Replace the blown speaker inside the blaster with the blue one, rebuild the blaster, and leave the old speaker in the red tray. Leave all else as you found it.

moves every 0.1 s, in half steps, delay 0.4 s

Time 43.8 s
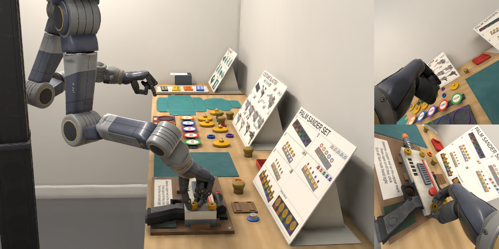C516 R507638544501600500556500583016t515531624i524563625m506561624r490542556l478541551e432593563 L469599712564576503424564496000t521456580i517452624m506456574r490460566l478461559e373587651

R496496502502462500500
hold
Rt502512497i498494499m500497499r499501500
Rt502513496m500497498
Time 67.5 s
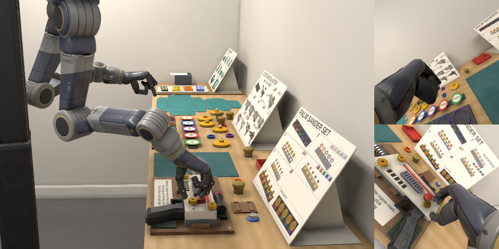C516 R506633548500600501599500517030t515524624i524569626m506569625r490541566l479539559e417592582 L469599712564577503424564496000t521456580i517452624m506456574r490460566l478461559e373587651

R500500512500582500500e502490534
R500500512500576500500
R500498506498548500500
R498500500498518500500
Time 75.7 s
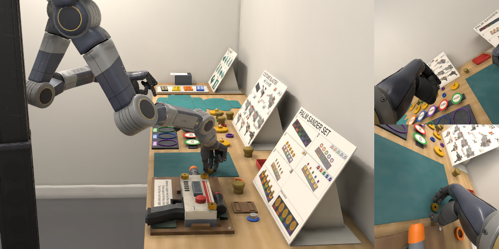C516 R522651644500600500545500589033t515523624i524571626m506571625r490541566l478539560e466582560 L469600712564576503424564496000t521456580i517452624m506456574r490460566l478461559e372587650

R496424470500542500500e458520480
R496424438500562500500e428530484
R496438406500580500500
R496460390500590500500
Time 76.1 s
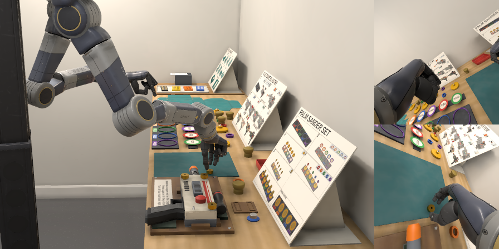C516 R522644643500600500552500586031t515524624i524570626m506570625r490541566l478539560e464583558 L469600712564577503424564496000t521456580i517452624m506456574r490460566l478461559e372587650

R494482388498592502500
R494496394498592502500
R496500396498592500500
R496502398498594500500
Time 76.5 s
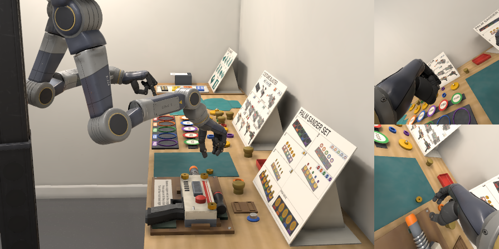C516 R522630622500600502593499537031t515524624i524570626m506570625r490541566l478539560e442591558 L469599712564576503424564496000t521456580i517452624m506456574r490460566l478461559e372586650

R494502400498594502500
R494502400498592502500
R494500398498592502500e542496478
R494500394498594502500
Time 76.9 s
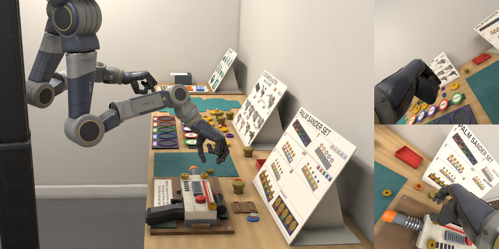C516 R521630603501600501597500477031t515524624i524570626m506570625r490541566l478539560e430593565 L469600713564577503424564496000t521456580i517452624m506456574r490460566l478461559e373587651

R494500390498594502500
R494500386500590502500
R494500380500588502500
R494502388498574502500
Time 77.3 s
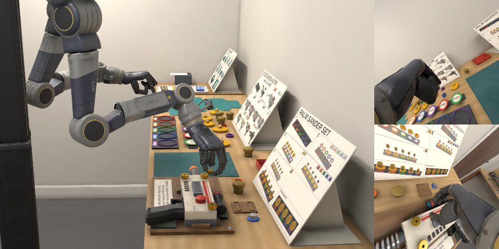C516 R520630580500600501559500420031t515524624i524570626m506570625r490541566l478539560e437592562 L469600712564576503424564496000t521456580i517452624m506456574r490460566l478461559e373587651

R496502404498556500500e530488478
R496508432500538500500
R496514462500522500500
R496510486
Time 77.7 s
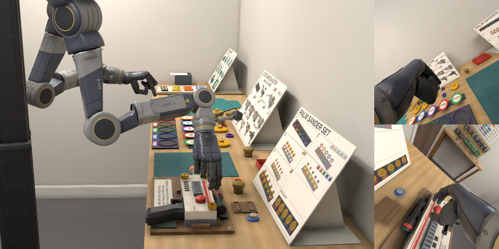C516 R519630555500600501500501400031t515524624i524570626m506570625r490541566l478539560e445590559 L469599712564576503424564496000t521456580i517452624m506456574r490460566l478461559e373587651

R496502496500502500500
hold
hold
hold
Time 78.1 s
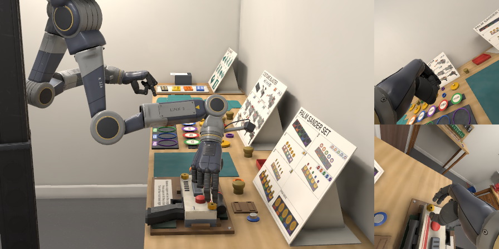C516 R519632545501600501480501402031t515524624i524570626m506570625r490541566l478539560e448589557 L469599712564576503424564496000t521456580i517452624m506456574r490460566l478461559e372587650

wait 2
R500516502498500500500
R500532500
R498530500
R498520500t500504500i500495500m500496500
Ri500494500
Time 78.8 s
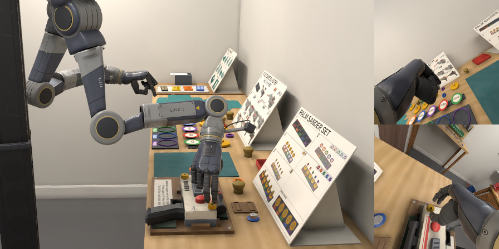C516 R519633545500600501480501402031t515524624i524570626m506570625r490541566l478539560e448589557 L469599712564577503424564496000t521456580i517452624m506456574r490460566l478461559e372587650

Rt500504500i500494500m500496500
Rt500504500i500496500m500495500
Rt500501500i500498499m500498500
Rt500505499i499496499m500498499l501500499
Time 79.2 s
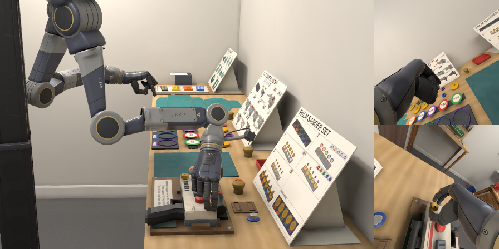C516 R519639545500600500480500402027t515526624i524568626m506568625r490541566l478539560e447589557 L469599712564577503424564496000t521456580i517452624m506456574r490460566l478461559e372587650

Rt501512496i498492497m500495497r500500497l501500497
Rt502521493i498489497m499491496
R498498500500492500500t502520493i498488496m499490496r500500497
R496500500500450500500t502520493i498487496m499489496r500500497l501500497
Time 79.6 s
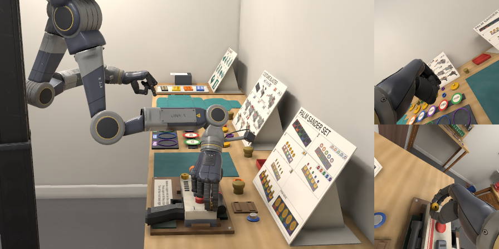C516 R519639545500600500480500402020t515529624i524563625m506565625r490541566l479539560e447589557 L469599712564576503424564496000t521456580i517452624m506456574r490460566l478461559e372587650

R496500500500408500500t502520493
R496498500500396500500r500500497
R496498502500402500500t502521492r500501497l500500498
R498500502500410500500
